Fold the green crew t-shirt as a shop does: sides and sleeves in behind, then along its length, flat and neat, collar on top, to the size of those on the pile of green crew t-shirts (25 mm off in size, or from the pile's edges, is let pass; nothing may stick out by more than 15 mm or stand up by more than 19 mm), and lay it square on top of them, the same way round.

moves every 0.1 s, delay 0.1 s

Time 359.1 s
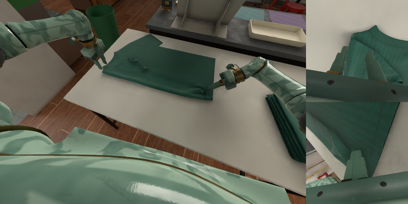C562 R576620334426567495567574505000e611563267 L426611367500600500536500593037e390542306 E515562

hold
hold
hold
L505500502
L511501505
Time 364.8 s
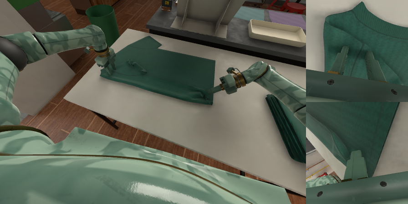C562 R572620325426567495567574505000e618565256 L435623366499600500536500593036e395547308 E515562

R491501481 L492502483
R491501480499500500500 L492502483
R490501479 L491502482
R490501479 L491502481
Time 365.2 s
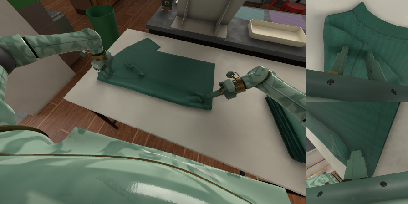C562 R569620318426567495567574505000e622565250 L432623359499600501536500593036e389547304 E515562

R490501478 L491502481
R490501478 L491502481
R490501478 L490502481
R489501478 L490502480
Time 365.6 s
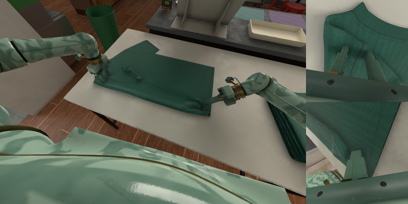C562 R565620309426567495567574505000e625565243 L429623352499600501536500593036e384545299 E515562

R489501478 L491502481
R490501479 L491502481
R491501479 L491502482
R491501480 L491502482
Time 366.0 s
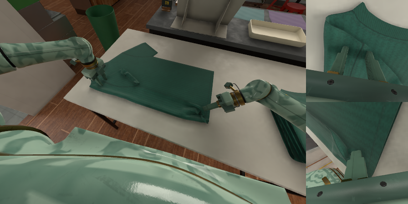C562 R561620301426567495567574505000e628565236 L425623345500600500536500593036e379544293 E515562

R491501480 L492502483
R491500481 L492502483
R491501482 L492502484
R492501484 L493501485
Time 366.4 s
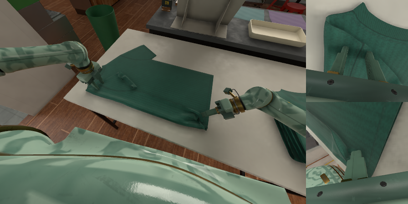C562 R558620293426567495567574505000e629564231 L422623338500600500536500593036e375543288 E515562

R493501485 L493502486
R493501486 L494502488500500500500
R494501487 L495501489
R495501488 L495502490
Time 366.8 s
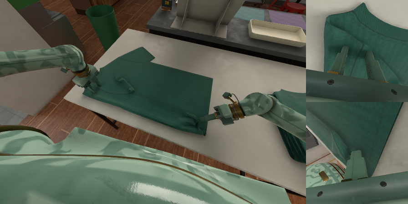C562 R555620287426567495567574505000e630564228 L420623333500600501536500593036e373542284 E515562

R495501490 L496502491
R497501494
hold
hold
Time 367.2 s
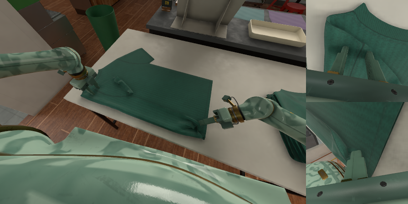C562 R554620284426567495567575505000e630563227 L418623331500600500536500593036e372542282 E515562

hold
hold
hold
R499500499
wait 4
R500500499
R502500499
R503500498
R504500498
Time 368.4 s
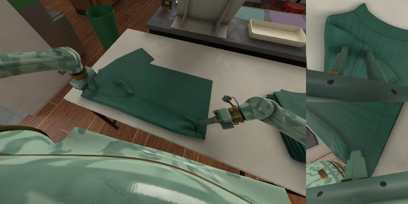C562 R554620284426567495567574505000e631563226 L418623331500600500536500593036e372542282 E515562

R505500498
R505500498
R504500498
R504500499
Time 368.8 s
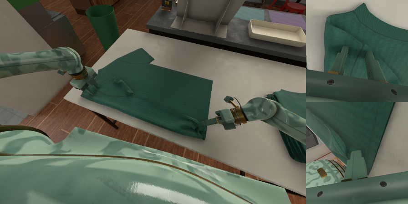C562 R556620283426567495566575505000e631562225 L418623331500600500536500593036e372542282 E515562

R505500499
R505500498
R504500498
R504500498
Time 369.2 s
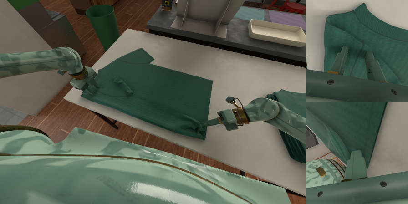C562 R558620282426567495567574505000e632561224 L418623331500600500536500593036e372542282 E515562

R504500498
R504500498
R504500498
hold
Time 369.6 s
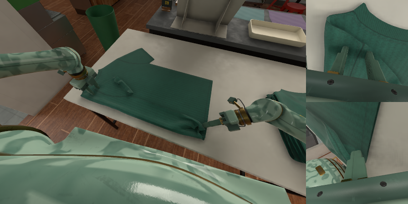C562 R560620282426567495567574505000e632560223 L418623331500600500536500593036e372542282 E515562

hold
hold
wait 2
R501498500501499499500 L499500498
R502496501502499499510 L499498498500500500503
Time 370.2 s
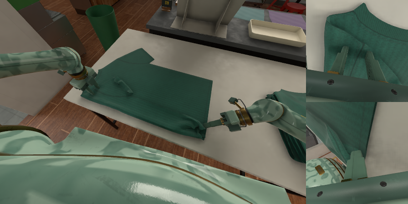C562 R561620282426567495567574506000e632560222 L418623330500600500536500593036e372541282 E515562

R503495501502499498506 L500496499500500500503
R503494501502499498507 L501494500
R503494501502499498500 L501494501
R502494501503499497504 L501494501
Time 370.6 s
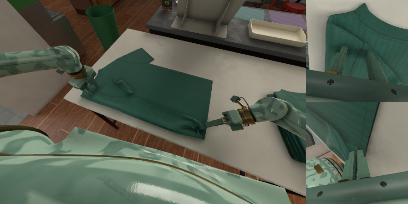C562 R562617282428570496569572509007e633559222 L419621330500600500536500593039e371541281 E515562

R502494501503499497500 L502493501
R502493501503499497504 L502492501500500500503
R502493500503498497500 L503492501
R501493500504498496503 L504493502
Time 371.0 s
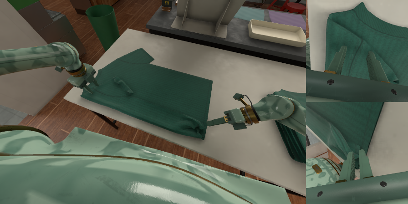C562 R563615283432573498572568513010e633557221 L419618331500600500536500593042e371541281 E515562

R500493501505495494500 L505494503
R499492501507492492504 L507494504499500499505
R497492501508489491500 L511493506
R496492500509489490504 L514492509500500500500
